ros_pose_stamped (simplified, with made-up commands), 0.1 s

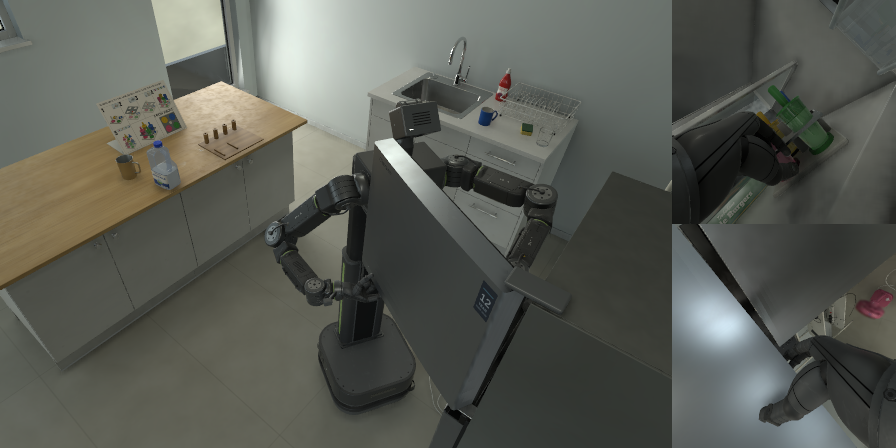R 347 -192 1227, 13 72 68, 36 61 -71, 60, tips 13 3 105, 20 76 105, 5 75 105, -8 34 55, -18 33 50. L 717 109 1284, 66 -5 -75, -75 6 -66, 4, tips 13 -27 105, 13 -51 105, 6 -37 63, -9 -34 56, -18 -32 50. Base. Camera 1156 -664 2287, -70 28 -66, 34 94 4
right_pose: {position: {x: 0.3470, y: -0.1922, z: 1.2272}, orientation: {x: -0.398, y: -0.011, z: -0.193, w: 0.897}}
right_gripper: {position: 0.0600}
right_thumb: {thumb_x: 0.0128, thumb_y: 0.0028, thumb_z: 0.1048}
right_index: {index_x: 0.0201, index_y: 0.0756, index_z: 0.1050}
right_middle: {middle_x: 0.0050, middle_y: 0.0752, middle_z: 0.1048}
right_ring: {ring_x: -0.0080, ring_y: 0.0337, ring_z: 0.0550}
right_little: {little_x: -0.0180, little_y: 0.0328, little_z: 0.0498}
left_pose: {position: {x: 0.7168, y: 0.1091, z: 1.2840}, orientation: {x: -0.635, y: 0.687, z: -0.259, w: 0.241}}
left_gripper: {position: 0.0044}
left_thumb: {thumb_x: 0.0130, thumb_y: -0.0268, thumb_z: 0.1046}
left_index: {index_x: 0.0132, index_y: -0.0506, index_z: 0.1051}
left_middle: {middle_x: 0.0055, middle_y: -0.0369, middle_z: 0.0628}
left_ring: {ring_x: -0.0088, ring_y: -0.0338, ring_z: 0.0555}
left_little: {little_x: -0.0180, little_y: -0.0325, little_z: 0.0503}
base: {forward: 0.0000, left: 0.0000, turn_left: 0.000}

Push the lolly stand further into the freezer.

right_pose: {position: {x: 0.3472, y: -0.1922, z: 1.2271}, orientation: {x: -0.398, y: -0.011, z: -0.193, w: 0.897}}
right_gripper: {position: 0.0598}
left_pose: {position: {x: 0.7449, y: 0.1061, z: 1.2847}, orientation: {x: -0.635, y: 0.685, z: -0.264, w: 0.243}}
left_gripper: {position: 0.0071}
left_thumb: {thumb_x: 0.0130, thumb_y: -0.0276, thumb_z: 0.1040}
left_index: {index_x: 0.0124, index_y: -0.0566, index_z: 0.1066}
left_middle: {middle_x: 0.0055, middle_y: -0.0368, middle_z: 0.0629}
left_ring: {ring_x: -0.0088, ring_y: -0.0340, ring_z: 0.0551}
left_little: {little_x: -0.0176, little_y: -0.0329, little_z: 0.0499}
base: {forward: 0.0002, left: 0.0000, turn_left: 0.000}
